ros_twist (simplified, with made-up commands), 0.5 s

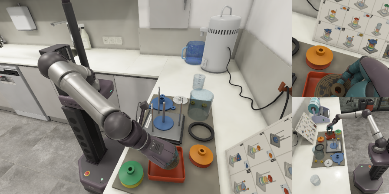R 638 -313 88, 7 35 -93, 99 -13 3, 10, tips 18 30 124, 16 65 125, 6 45 62, -10 43 56, -22 42 51. Base. Camera 689 -626 567, -29 76 -57, 94 33 -5

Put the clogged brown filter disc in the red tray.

twist: {linear: {x: -0.002, y: 0.012, z: -0.078}, angular: {x: 0.00, y: 0.00, z: 0.00}}
gripper: {position: 0.000}
thumb: {thumb_x: 0.001, thumb_y: -0.006, thumb_z: 0.002}
index: {index_x: -0.002, index_y: 0.006, index_z: 0.003}
middle: {middle_x: 0.000, middle_y: 0.000, middle_z: 0.000}
ring: {ring_x: 0.000, ring_y: 0.000, ring_z: 0.000}
little: {little_x: 0.000, little_y: 0.000, little_z: 0.000}
cmd_vel: {linear: {x: 0.000, y: 0.000}, angular: {z: 0.000}}
